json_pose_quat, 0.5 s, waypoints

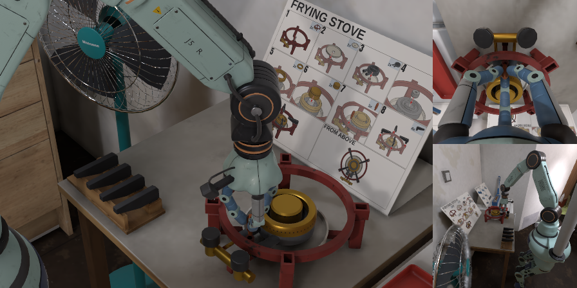R 408 -163 115, 1 1 -100, 25 97 1, 7, tips 0 -12 146, 10 6 147, -9 5 146. Base. Camera 4 -892 909, 34 72 -61, 90 -43 -1
{"arm": {"position": [0.408, -0.163, 0.115], "rotation": [0.002, 0.125, 0.992, 0.005], "gripper": 0.007, "thumb": [0.000, -0.012, 0.146], "index": [0.010, 0.006, 0.147], "middle": [-0.009, 0.005, 0.146]}, "base": [0.000, 0.000, 0.000]}

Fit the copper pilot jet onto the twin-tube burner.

{"arm": {"position": [0.409, -0.162, 0.103], "rotation": [-0.009, 0.125, 0.992, 0.003], "gripper": 0.000, "thumb": [0.000, 0.004, 0.138], "index": [-0.008, -0.007, 0.134], "middle": [0.009, -0.005, 0.134]}}
